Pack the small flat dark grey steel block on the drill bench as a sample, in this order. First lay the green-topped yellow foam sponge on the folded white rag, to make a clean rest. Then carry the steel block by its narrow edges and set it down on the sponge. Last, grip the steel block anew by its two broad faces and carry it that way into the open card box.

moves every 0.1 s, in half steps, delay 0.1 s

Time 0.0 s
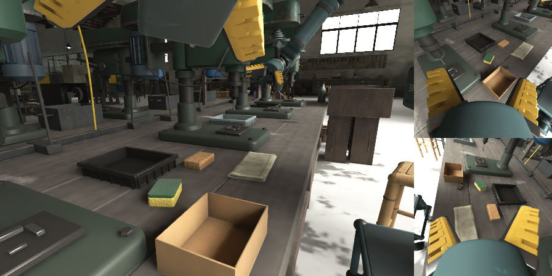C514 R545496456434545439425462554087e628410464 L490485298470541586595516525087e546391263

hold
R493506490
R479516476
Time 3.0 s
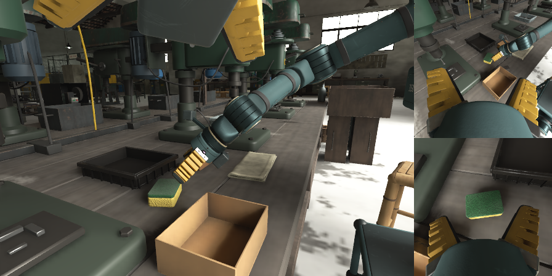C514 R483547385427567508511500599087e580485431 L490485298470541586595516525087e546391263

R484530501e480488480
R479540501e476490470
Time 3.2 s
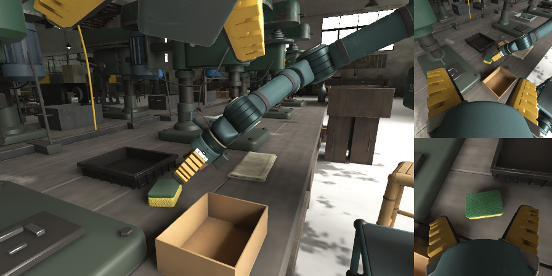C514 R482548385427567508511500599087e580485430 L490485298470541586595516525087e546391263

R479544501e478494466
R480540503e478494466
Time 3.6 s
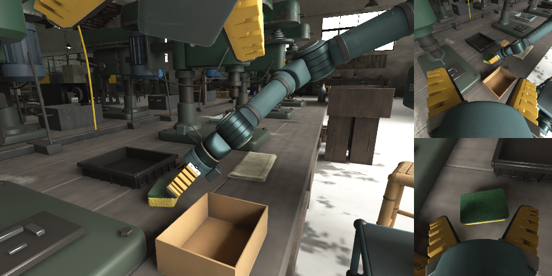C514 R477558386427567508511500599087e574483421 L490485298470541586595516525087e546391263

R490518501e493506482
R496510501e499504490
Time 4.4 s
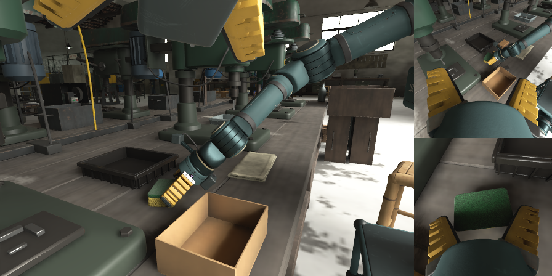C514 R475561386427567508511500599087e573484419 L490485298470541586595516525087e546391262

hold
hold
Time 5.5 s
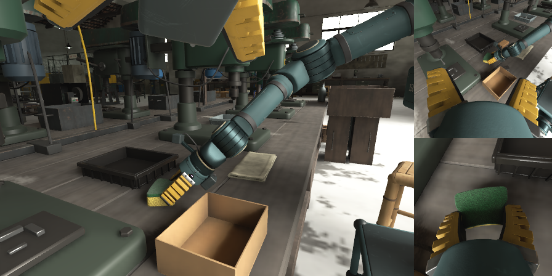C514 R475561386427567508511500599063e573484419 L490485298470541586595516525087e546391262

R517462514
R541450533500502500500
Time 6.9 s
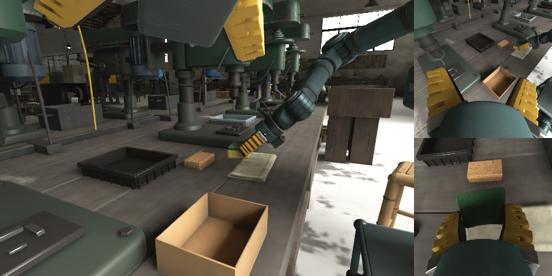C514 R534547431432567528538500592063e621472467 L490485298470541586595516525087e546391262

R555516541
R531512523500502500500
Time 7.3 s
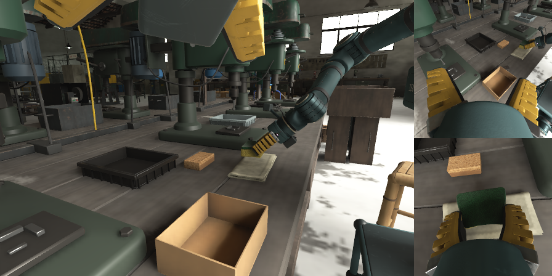C514 R542549436432567530541500591063e629472469 L490485298470541586595516525087e546391263

hold
hold
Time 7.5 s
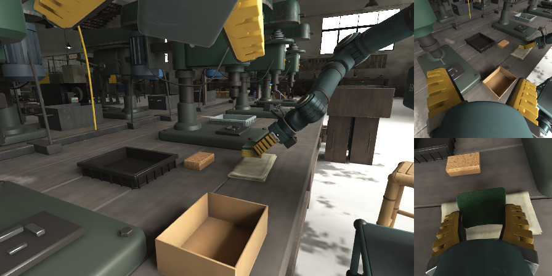C514 R542549437432567530541500591063e629472469 L490485298470541586595516525087e546391263

hold
R500520497 L500500500
R500540497
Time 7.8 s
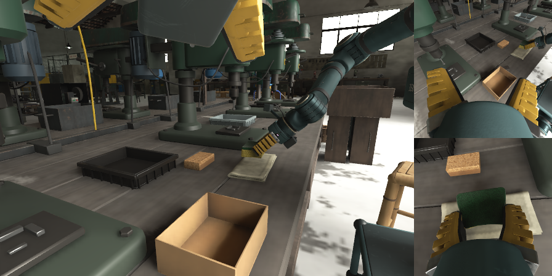C514 R542550437432567530541500591063e629473469 L490485298470541586595516525087e546391263

R501542499
R500530500
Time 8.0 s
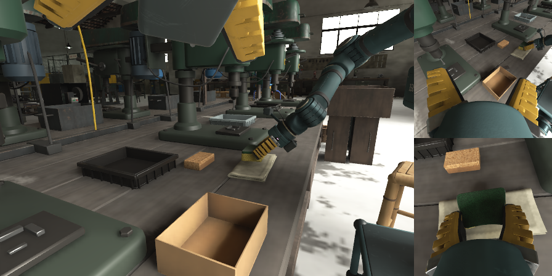C514 R542554436432567530541500591063e629475468 L490485298470541586595516525087e546391263

R500516500
hold
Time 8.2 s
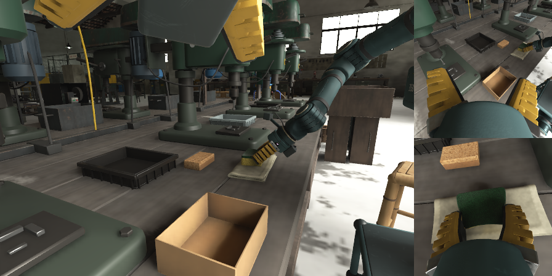C514 R542557436432567530541500591063e629478467 L490485298470541586595516525087e546391263

hold
hold
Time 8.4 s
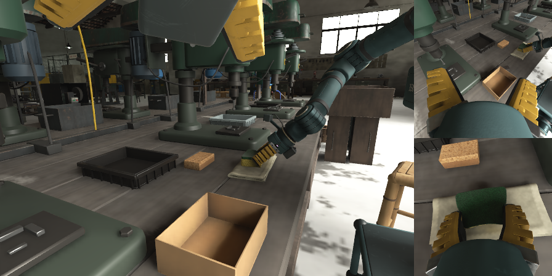C514 R542558436432567530541500591063e629478467 L490485298470541586595516525087e546391263

R500500500500500500525
hold
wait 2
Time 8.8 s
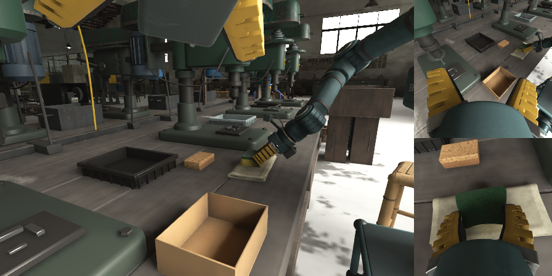C514 R542558436432567530541500591065e629478467 L490485298470541586595516525087e546391263

hold
hold
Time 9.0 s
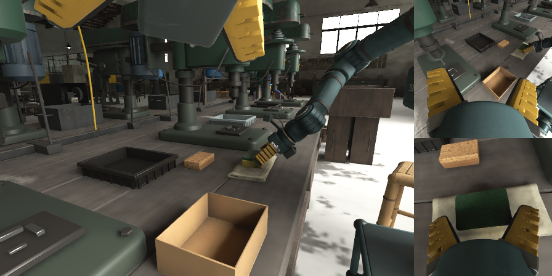C514 R542558436432567530541500591087e629478467 L490485298470541586595516525087e546391263

hold
hold
R506482492
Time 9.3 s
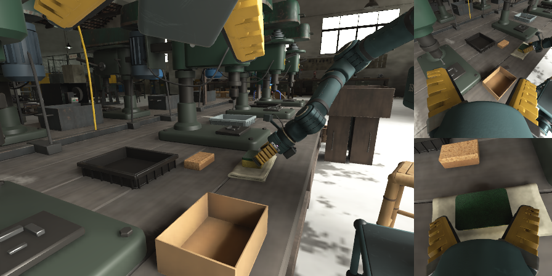C514 R542558436432567530541500591087e629478467 L490485298470541586595516525087e546391263

R510460479500498500500
R502444453500490500500
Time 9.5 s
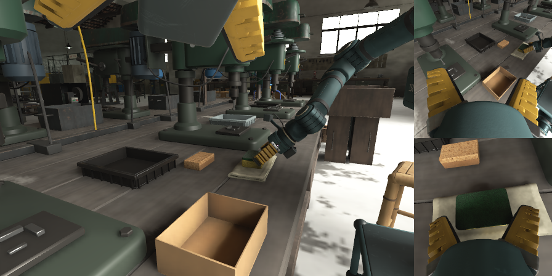C514 R542556436432567530541500591087e629477467 L490485298470541586595516525087e546391263

R489440426501480501500
R474448405501462504500
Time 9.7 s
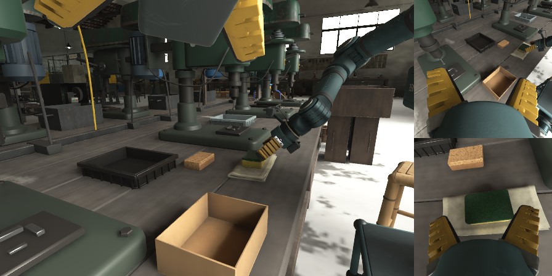C514 R543549429431567527536500593087e626473468 L490485298470541586595516525087e546391263

R460460397501446504500
R451476394500438506500
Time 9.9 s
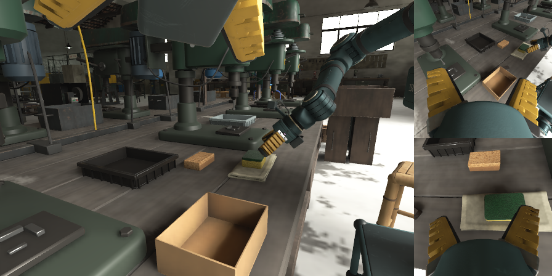C514 R541545421427566519526500597087e624471468 L490485298470541586595516525087e546391263

R445484391500436506469
R444496392500438506500
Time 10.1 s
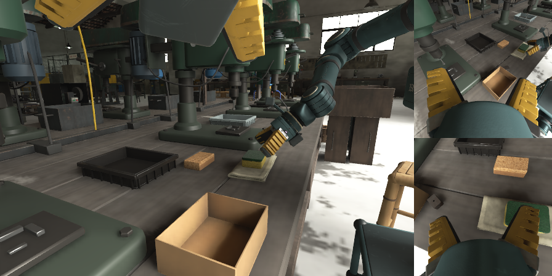C514 R535542410424565503504500600087e617468466 L490485298470541586595516525087e546391263

R441504395497438506500
R438516398497438506500
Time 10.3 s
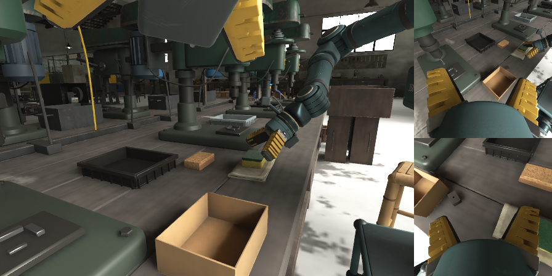C514 R528541396424563482476500597087e605466462 L490485298470541586595516525087e546391263

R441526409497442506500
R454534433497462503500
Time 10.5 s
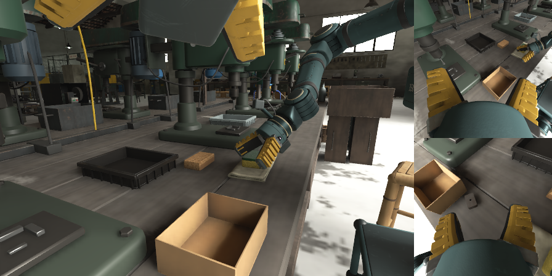C514 R523542387428561468460500591063e601466459 L490485298470541586595516525087e546391263

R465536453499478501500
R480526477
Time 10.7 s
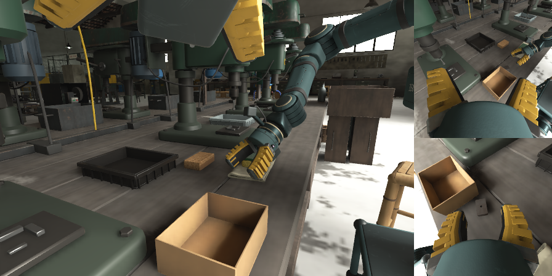C514 R517547379433560456445500583057e593470452 L490485298470541586595516525087e546391263

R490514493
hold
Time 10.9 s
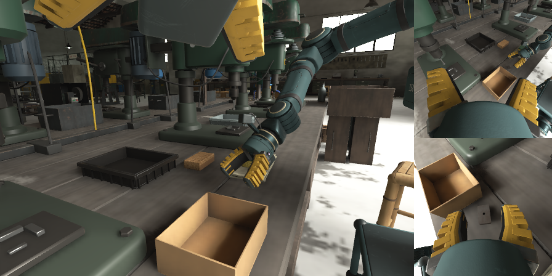C514 R515549377434560454443500582057e592471451 L490485298470541586595516525087e546391263

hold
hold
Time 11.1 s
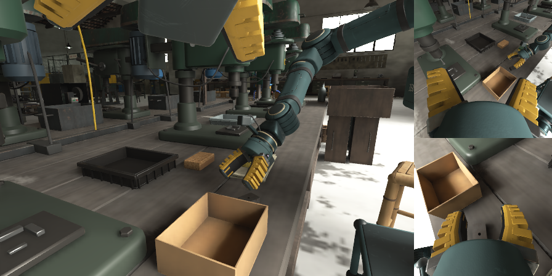C514 R515549377434560454443500582057e592471451 L490485298470541586595516525087e546391263

R513504504499498499500
R523508506500496497500
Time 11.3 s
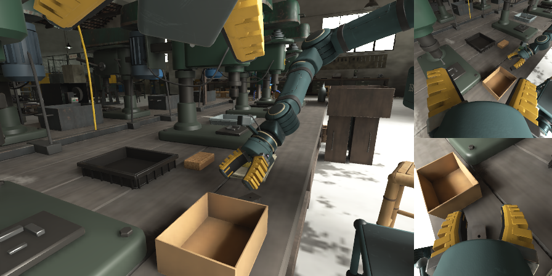C514 R515549377434560454443500582057e593471452 L490485298470541586595516525087e546391263

R510524499
R489540489
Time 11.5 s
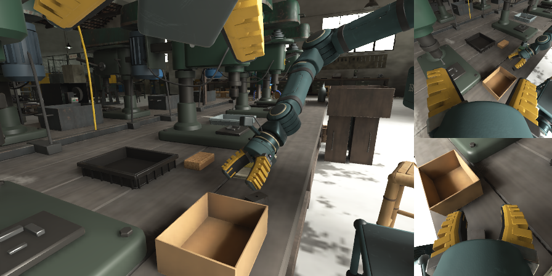C514 R517550377435560453442500581057e594471452 L490485298470541586595516525087e546391263

R477546483
R479540484
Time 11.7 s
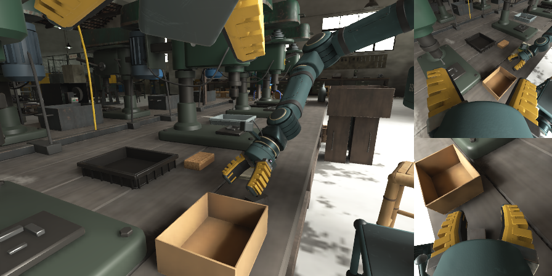C514 R516556376436561453441500581057e592477449 L490485298470541586595516525087e546391263

R483530489
R489522491
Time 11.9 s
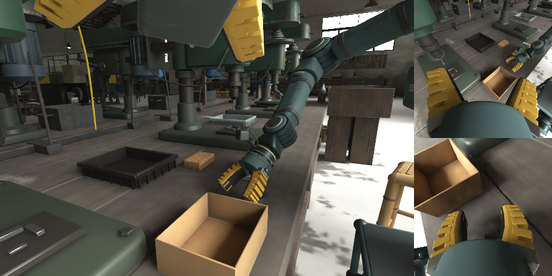C514 R514559374436561453441501581057e592479447 L490485298470541586595516525087e546391263

R493512496
R499504499
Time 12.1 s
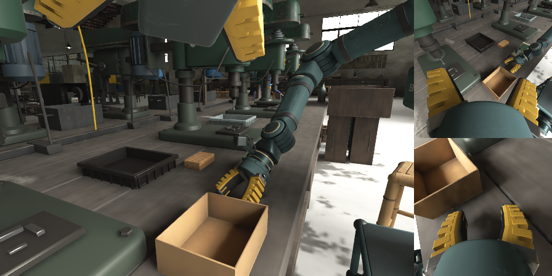C514 R512561373436561453441500581057e591481445 L490485298470541586595516525087e546391263

hold
hold
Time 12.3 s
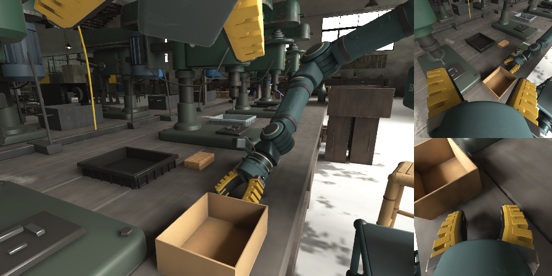C514 R512562373436561453441500581057e591482445 L490485298470541586595516525087e546391263

R503480503
R508458506
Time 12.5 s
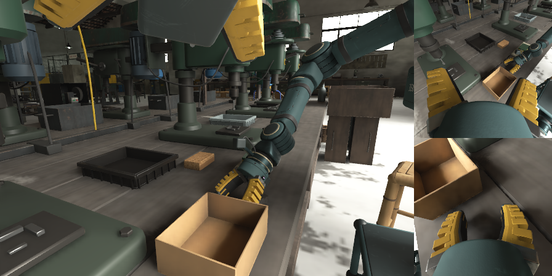C514 R512562373436561453441500581057e591482445 L490485298470541586595516525087e546391263

R530442513e508444534
R554442523e527442547
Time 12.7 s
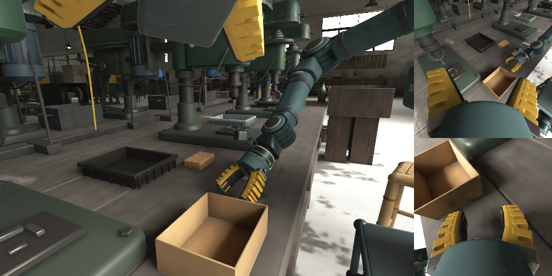C514 R514556374436561453442500581057e591478447 L490485298470541586595516525087e546391263

R579462534
R590486537501500499500
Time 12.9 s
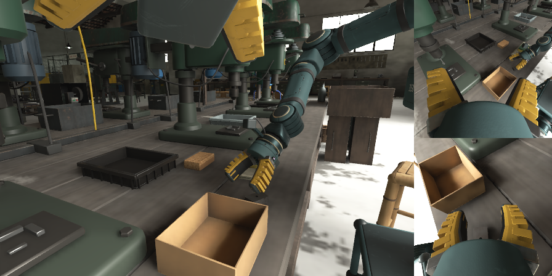C514 R521550377436561454442500581057e593472452 L490485298470541586595516525087e546391263

R579498532
R558500524
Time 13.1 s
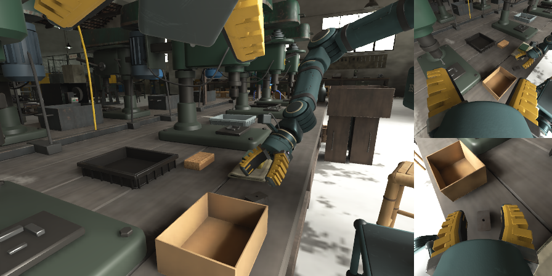C514 R532549382436561454442500581057e603470459 L490485298470541586595516525087e546391263

R534500514
R516500507
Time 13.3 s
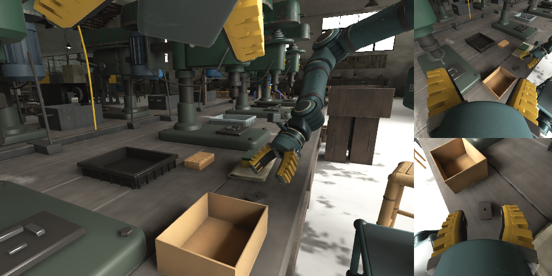C514 R536549383436562454442500581057e607470462 L490485298470541586595516525087e546391263

R504500501
hold
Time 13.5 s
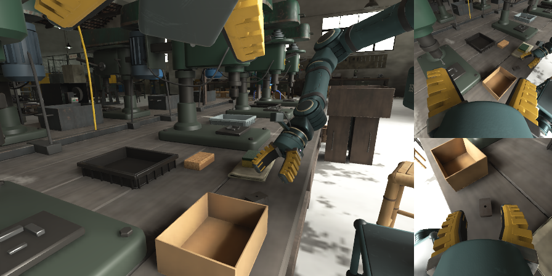C514 R537549384436562454442500581057e608470462 L490485298470541586595516525087e546391263

hold
R487506493501502499500
R476514484503506497500
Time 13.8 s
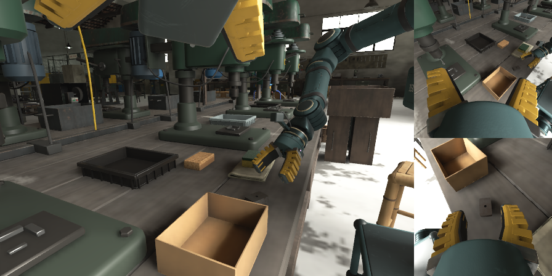C514 R537549384436562454442500581057e607470461 L490485298470541586595516525087e546391263

R473528481
R476540484
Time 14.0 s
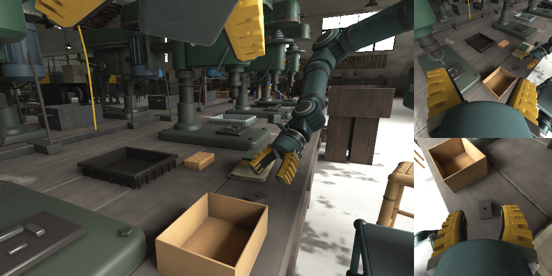C514 R534551382436563456443500582057e605470460 L490485298470541586595516525087e546391263

R477542486
R482536487
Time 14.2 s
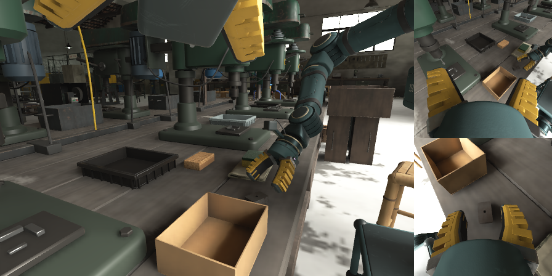C514 R531556380436563456444500583057e602476456 L490485298470541586595516525087e546391263

R486530489
R490522493
